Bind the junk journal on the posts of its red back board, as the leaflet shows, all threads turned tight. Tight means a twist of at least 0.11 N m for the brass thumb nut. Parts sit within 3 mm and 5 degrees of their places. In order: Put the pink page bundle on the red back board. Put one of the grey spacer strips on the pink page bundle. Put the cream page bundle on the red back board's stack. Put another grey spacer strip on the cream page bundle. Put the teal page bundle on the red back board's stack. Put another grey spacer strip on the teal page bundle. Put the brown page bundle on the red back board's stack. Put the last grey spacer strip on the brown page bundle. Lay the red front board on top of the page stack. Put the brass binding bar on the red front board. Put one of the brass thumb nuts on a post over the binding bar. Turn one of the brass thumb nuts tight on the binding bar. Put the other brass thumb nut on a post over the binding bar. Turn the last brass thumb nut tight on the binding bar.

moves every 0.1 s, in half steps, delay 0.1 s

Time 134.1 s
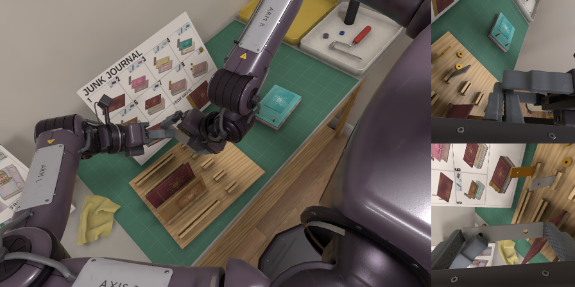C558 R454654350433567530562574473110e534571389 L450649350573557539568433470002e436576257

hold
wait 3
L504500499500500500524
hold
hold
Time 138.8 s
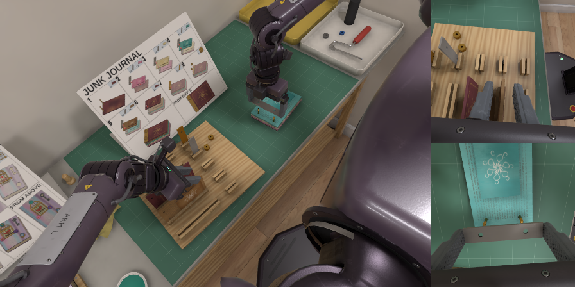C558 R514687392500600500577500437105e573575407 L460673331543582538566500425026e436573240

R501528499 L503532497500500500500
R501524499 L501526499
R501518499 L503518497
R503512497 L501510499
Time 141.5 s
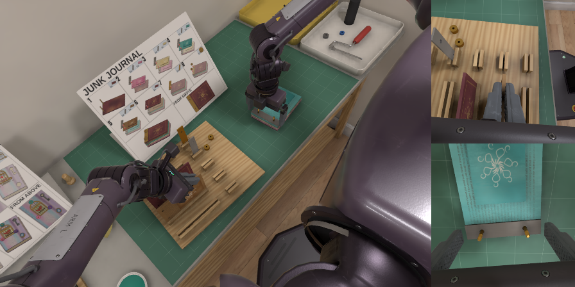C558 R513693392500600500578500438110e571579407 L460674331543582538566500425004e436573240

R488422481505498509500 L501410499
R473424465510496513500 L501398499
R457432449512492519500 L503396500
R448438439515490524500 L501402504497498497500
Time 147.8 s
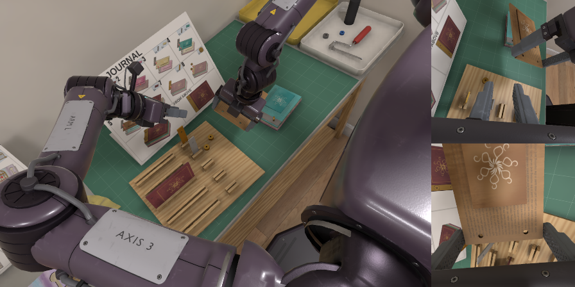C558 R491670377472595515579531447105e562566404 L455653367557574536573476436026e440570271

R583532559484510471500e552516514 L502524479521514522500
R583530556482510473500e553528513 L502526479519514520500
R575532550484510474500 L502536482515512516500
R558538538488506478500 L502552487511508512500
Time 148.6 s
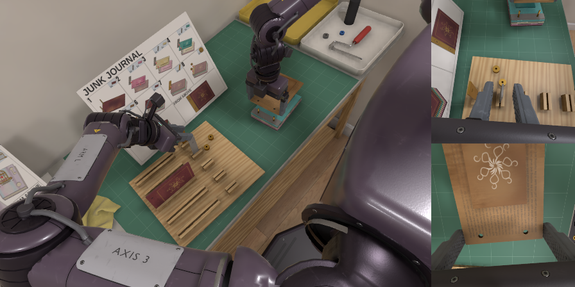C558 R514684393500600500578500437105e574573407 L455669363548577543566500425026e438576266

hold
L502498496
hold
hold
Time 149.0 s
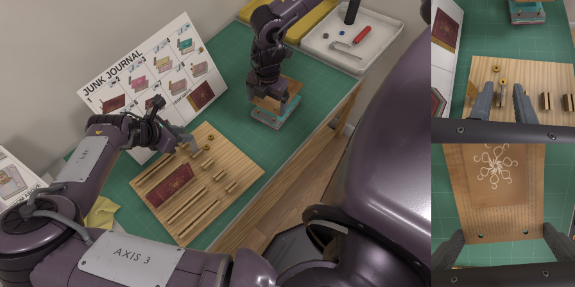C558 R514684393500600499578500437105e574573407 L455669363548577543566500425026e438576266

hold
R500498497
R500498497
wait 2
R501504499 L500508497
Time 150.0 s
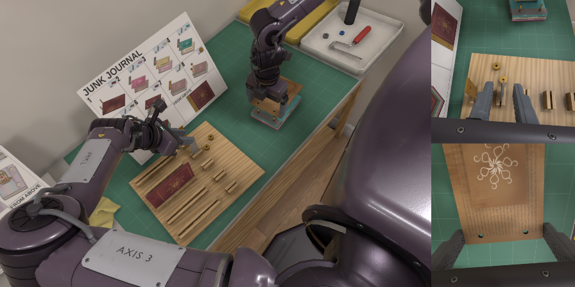C558 R514687393500600499578500437105e573575407 L455674362548577543566500425026e439579267

R501520499 L501538499
R503514497 L502524496
R503510497 L500512497
R501506499 L500504497
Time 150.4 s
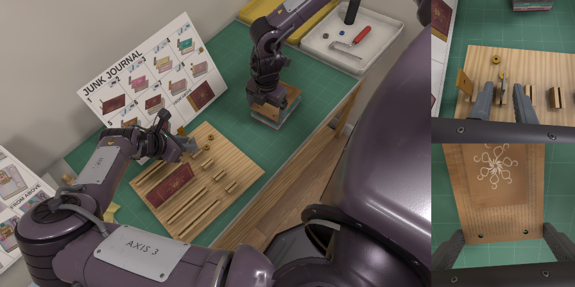C558 R514693393500600499578500437105e572578407 L455683362548577543566500425026e440584270

R500504497
hold
hold
R501498499
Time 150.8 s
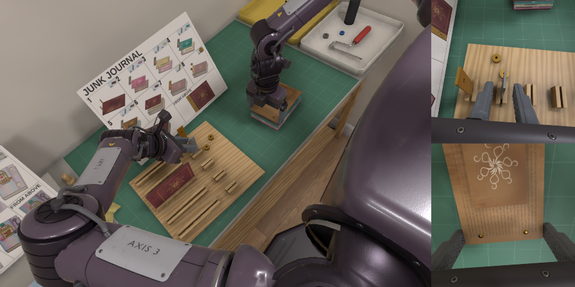C558 R514694393500600499578500437105e571578407 L455683362548577543566500425026e440584270

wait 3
R501502499 L501498499500500500474
R500508497
R500514497
R501516499
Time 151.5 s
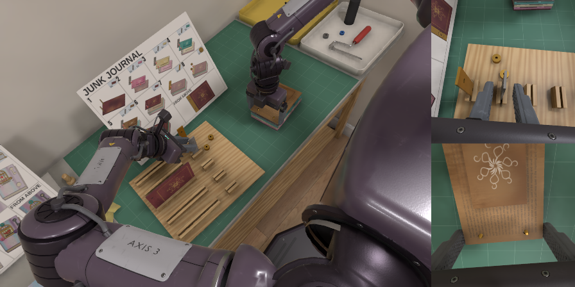C558 R514695393500600500578500437105e571579406 L455683362548577543566500425026e440584270

R501518499e494524497
R501518499497500497510e497526497
R503514500497502497500
hold
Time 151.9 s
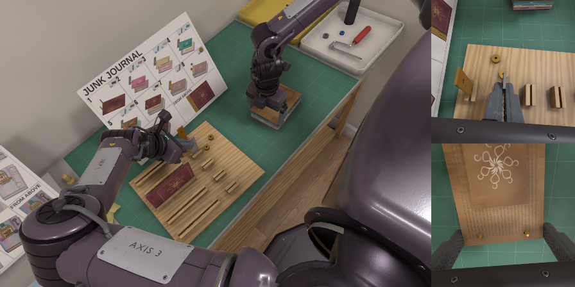C558 R513696392499600500578501437105e572581406 L455683362548577543566500425002e440584270

hold
R500502497 L500498497
R502488496 L502492496
R502476496 L502478496
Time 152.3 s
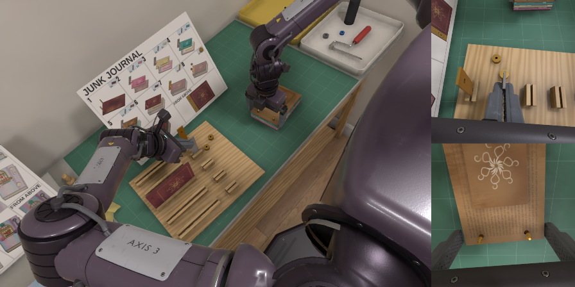C558 R513697393500600499577500436110e571582406 L455683362548577543566500425002e440584270

R500454497501500501500 L503454497
R496434493503498503500 L500436497
R482428481504496507500 L501418499
R466434467508496514500 L501406499
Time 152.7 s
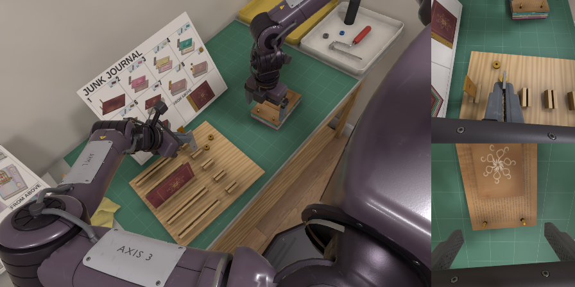C558 R511685391497600501578503438110e575576407 L455669362548577543567501425002e438576266

R449442455514494520500 L500410494497500497500
R438450443516490523500 L499420493494496494500
R432452437516490526500 L497446489490492487500
R432452437515490527500 L496472484488488481500
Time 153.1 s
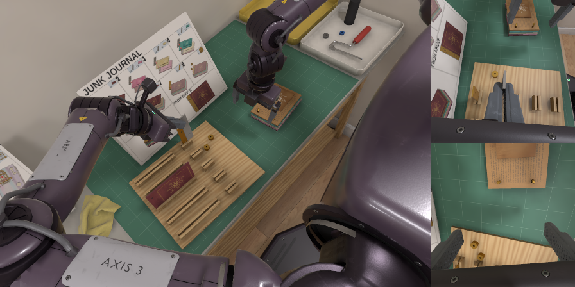C558 R500674381482598510580521443110e572574407 L454653362549576542568496427002e437569262

R434452439516490526500e442486489 L498486483486486477500
R431452439518490527500 L495492480482484475500
R432452437516490529500 L495494480482482475500
R435450437515490527500 L495494480482482475500
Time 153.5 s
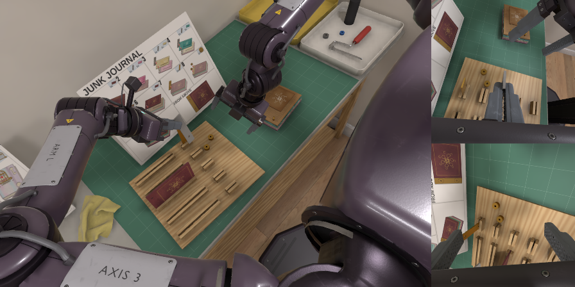C558 R483663366458588521576547455110e558571403 L453651358558571539574473439002e437570260

R437450439516490526500 L498496480482484475500
R435450437518492527500 L496494482482484475500
R438452440516492526500 L496494482482484475500
R443454443515490524500 L496496482482484475500
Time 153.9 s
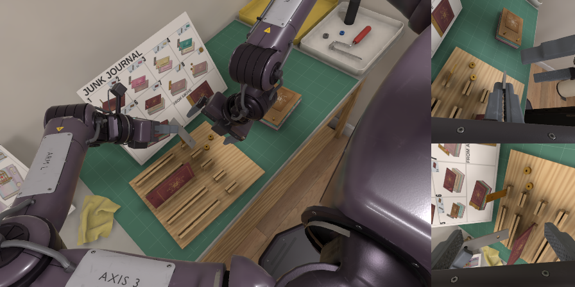C558 R469652353440575528567566467110e541569395 L452650353567564538574451454002e436573259

R457464458509494519500 L496494484484484477500
R477478473505496511500 L498494486485484478500
R492490488 L500496489488488484500
R501496499503500503500 L502498493490494490500
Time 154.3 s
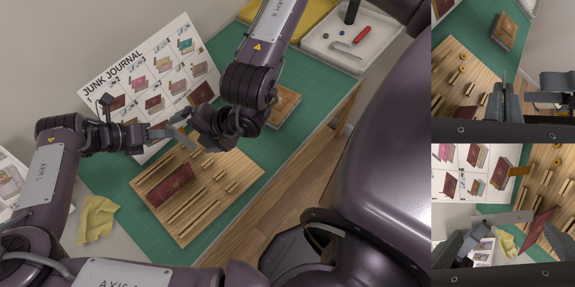C558 R461647346432568529562574473110e535569390 L450649350572558538569435468002e436576257

R506498500501500501500 L503496497496498496500
R504500499
hold
hold
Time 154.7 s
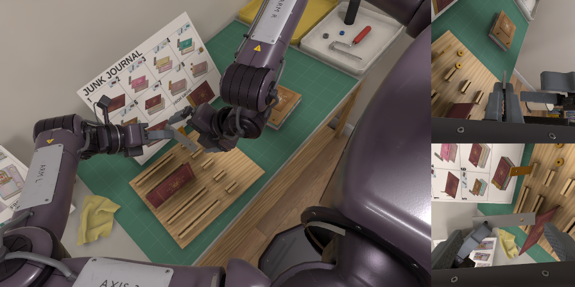C558 R461647346432567529561574473110e534569390 L450649350573557538568433470002e436576257

hold
hold
R506498500 L504498502
R507498502 L507498502
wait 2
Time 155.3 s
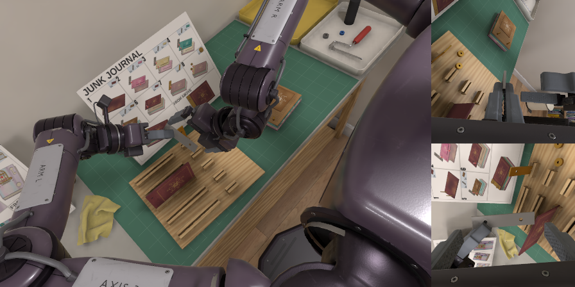C558 R462647347432567529562574473110e535569390 L450649350573557538568433470002e436576257

R504498499
hold
R500500500
R496506504
R490514507
R481522509500502500500
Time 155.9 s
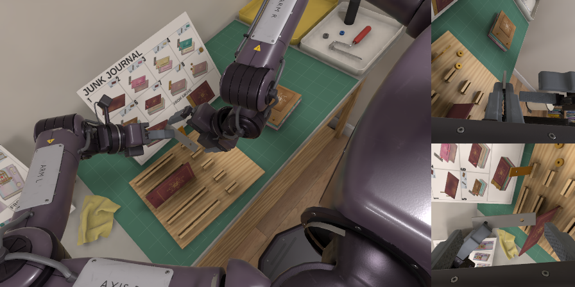C558 R461648347432567530562574473110e535570390 L450649350573557538568433470002e436576257

R479524509
R481520509
R487514507
R493510504
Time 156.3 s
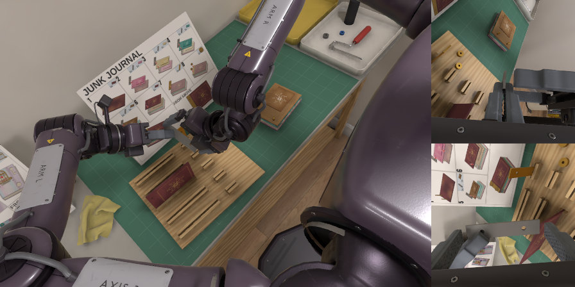C558 R456653350432567530561574473110e534571390 L450649350573557538568433470002e436576257

R499504501
hold
R503498500
R503498500500500500480
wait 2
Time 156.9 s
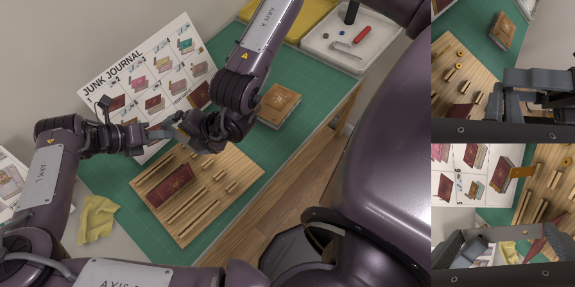C558 R455654350432567530561574473110e534572390 L450649350573557538568433470002e436576257

hold
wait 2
L503498500500500500524
hold
hold
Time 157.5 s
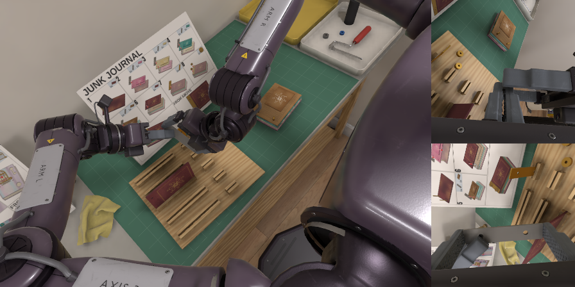C558 R455654350432567530561574473105e534572390 L450649350573557538568433470002e436576257

hold
hold
hold
hold
L497494497
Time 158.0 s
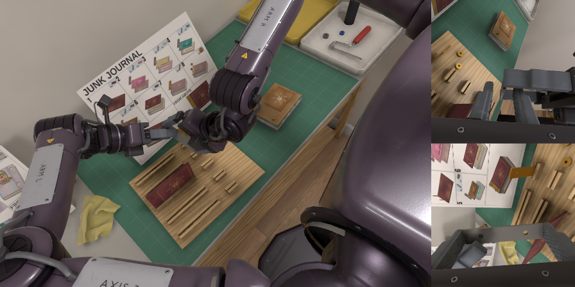C558 R455654350432567530562574473105e534572390 L450649350573557538568433470026e436576257

L489488491
R507500502499500499500 L481482485501502504500
R515504507497502497500 L476480481504504507500
R536514524493504490500 L486490483508508514500
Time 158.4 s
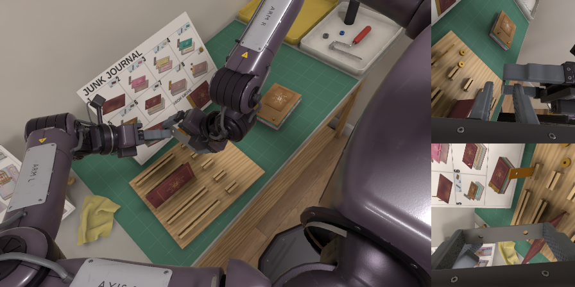C558 R456655351433568530562573472105e535572390 L446646347572558538569435468026e436573256

R557524540489506480500 L503506486511514520500
R572528553485508476500 L513516490512518524500
R582532560482510473500 L514518492513518526500
R585536560481510471500e568494537 L513518490516518526500
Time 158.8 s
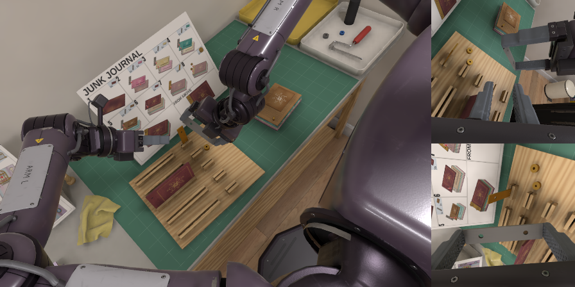C558 R470661362448582525572558461105e547571399 L447648345566567535574451454026e436570254

R585536557482510470500 L512518489516518526500
R583532559484510471500 L512518489513518526500
R583534559484510471500 L513518490513518526500
R583534559482510473500 L512518492515518527500
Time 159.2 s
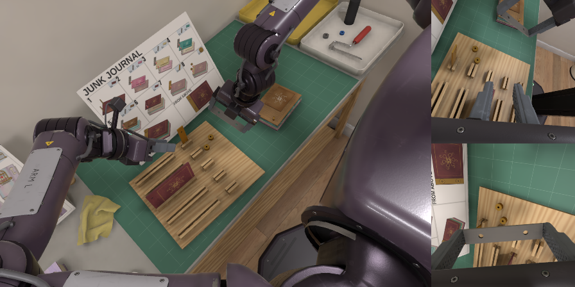C558 R489669375469594517579535449105e563570405 L449653343557575535574472439026e436567251

R585532557481510471500 L512518492515516527500
R585532557484510471500 L512520492515516524500
R582532554484510471500 L509524492514516523500
R568534546486508477500 L507540493509512519500
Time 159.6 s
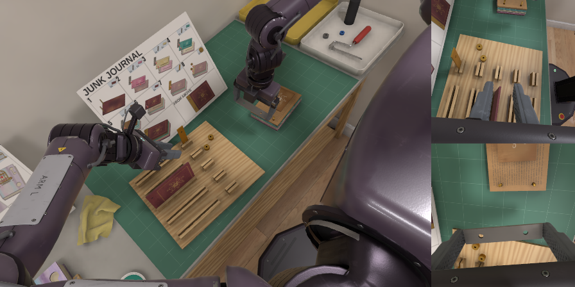C558 R507677388491600505579510439105e574572407 L451658341546581537569494428026e436566248

R550536535489506483500e503510500 L506554494505508511500
R529532519e490506498 L504552496504504504500
R510522504499500496500e487508501 L500540497
R503510497e489508500 L500520497
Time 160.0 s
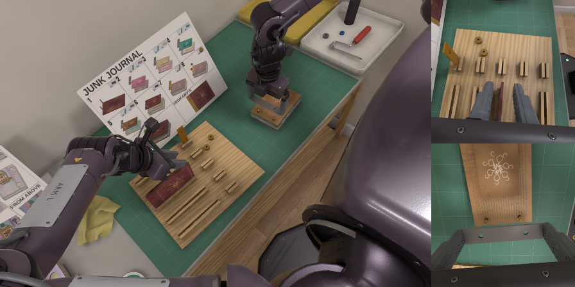C558 R514684393500600499578500437105e575574407 L451669341543582538566500425026e436570250

hold
R501498499
hold
hold
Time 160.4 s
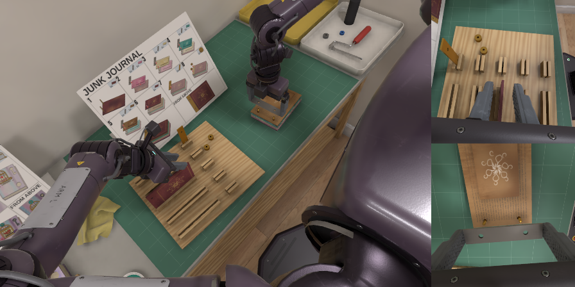C558 R514684393500600500578500437105e575574407 L451669341543582538566500425026e436571250

L501498499
hold
R499498499 L500498497
hold
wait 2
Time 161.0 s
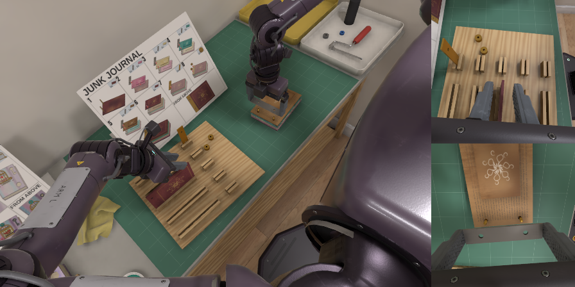C558 R514684393500600500578500437105e574574407 L451669341543582538566500425026e436571250

R501506499 L501506499
R501512499 L501514499
R501522499 L503524497
R501530499 L501532499
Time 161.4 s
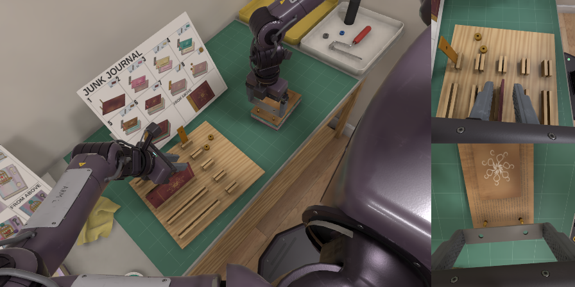C558 R514687393500600500578500437105e574576407 L451672341543582538566500425026e436572251

R503528497 L501534499
R501522499501502501500 L500528497
R501516499 L503516497
R501512499 L503508497
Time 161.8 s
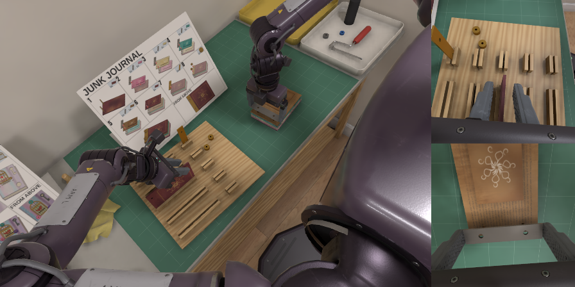C558 R514693393500600500577500437105e572578407 L451679341543582538566500425026e436576253

R501508499
R501504499 L500500497
hold
hold
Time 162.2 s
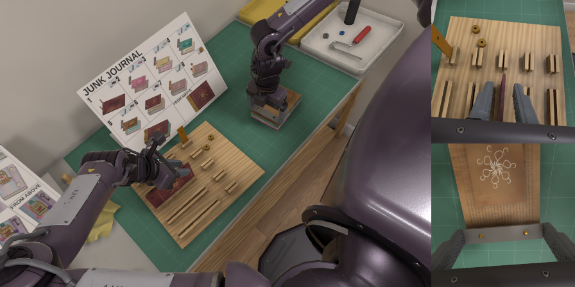C558 R514694393500600500577500437105e572579407 L451679341543582538566500425026e436576253

hold
R501502499 L501498499499500501474
R501506499
R501508499
R501508499
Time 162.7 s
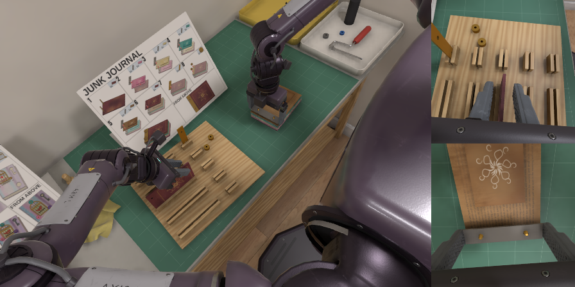C558 R514695393500600500577500437105e571580406 L451679341543582537566500425026e436576253

R501508499
R501504499500500500510
hold
hold
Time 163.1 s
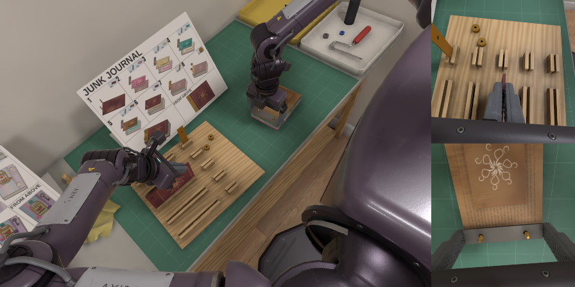C558 R514697393500600500577500437105e571580406 L451679341543582537566500425003e436576253

hold
hold
R503490497 L501490499
R502478496 L501476499
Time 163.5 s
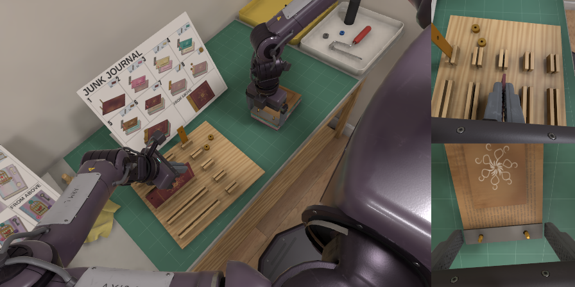C558 R514696393500600500577500437110e571580406 L451679341543582537566499425003e436576253

R499454496501498501500 L501452499
R495434491501498504500 L503430497
R481428477505498509500 L503410497
R467430460509494516500 L501398499e503448480
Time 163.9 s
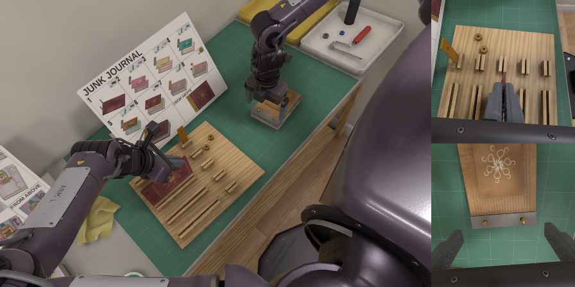C558 R512684390496600502578504438110e575575407 L451664341543582538567500425003e436568248

R455434446514492523500 L500396500e506446483
R448440439516492526500e477478497 L503402503500500497500
R444442435516490526500 L507424516495496491500
R442442433516490526500 L509452530489490486500
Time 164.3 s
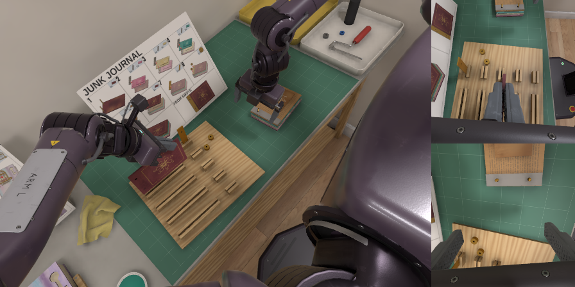C558 R500670377477597512579526445110e571570407 L452644342544582537568497426003e437558245

R444444435516490526500 L513482546485486478500
R445442436516490526500 L516502554482484475500
R445440436515490527500 L517508558482482475500
R447440432515490527500e426478471 L517508558482480475500
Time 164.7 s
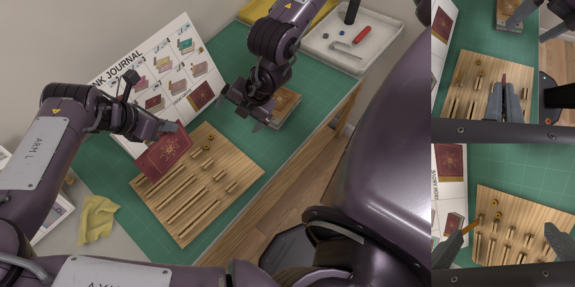C558 R487657364457588521576548455110e559566403 L454643354554577532573475437003e438562259

R448440431516492526500e416476461 L517506556482482475500
R447440432516492526500e414478452 L517506556481482474500
R445444436516490526500e418478446 L515506557481480474500
R443456446515492524500e428458439 L517508558482482475500
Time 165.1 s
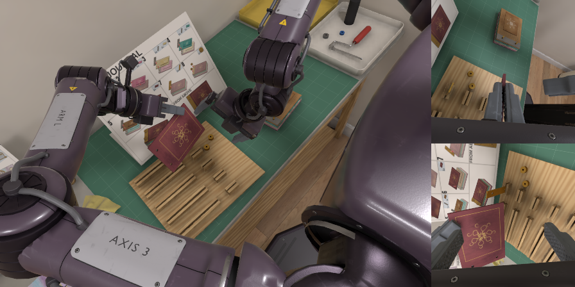C558 R475644349439574528567567467110e540560393 L458644367565570530574451453003e441569275

R444486470511494517500e450474453 L515506557484482477500
R448514492505496509500e478506482 L514504553484482477500
R460524505501498504500e498530507 L513504540488488481500
R476522509e503530511 L511504526493492490500
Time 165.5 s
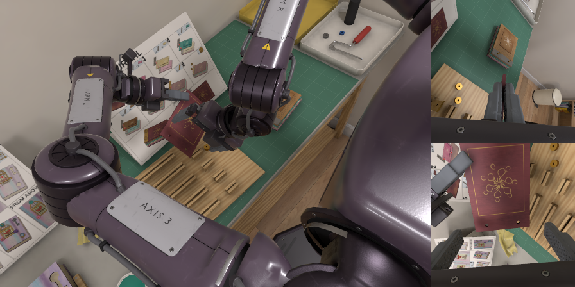C558 R463645346432567529562574473110e532560386 L460646378573562530568434468003e449576289

R491512505e507516510 L507500510497496497500
hold
R503498497 L503496494
hold
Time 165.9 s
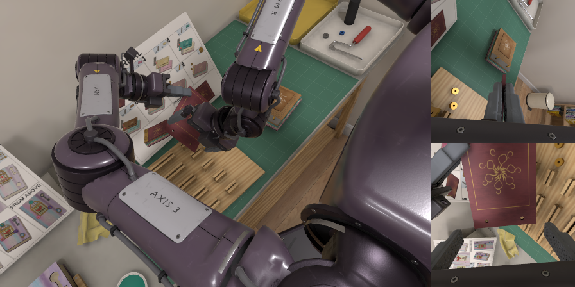C558 R462647347432567529561574473110e533562387 L460646380573561530568433470003e450576290

hold
R499504501
R494508503
R487516507
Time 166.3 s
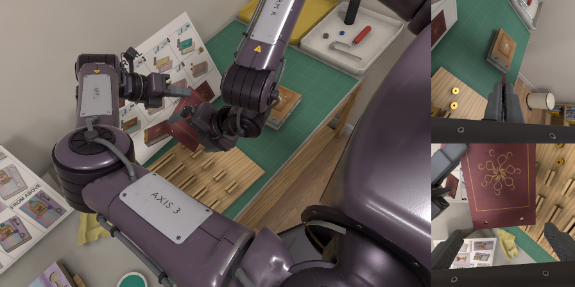C558 R461648347432567529561574473110e533562387 L460646380573561530568433470003e450576290

R483522508503502500500
R483520508
R484518507
R487514507
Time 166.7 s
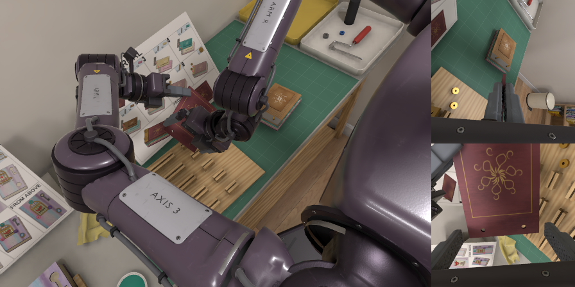C558 R456653349432567531561574473110e531564387 L460646380573561530568433470003e450576290

R490510504
R494506500
R497504500
hold
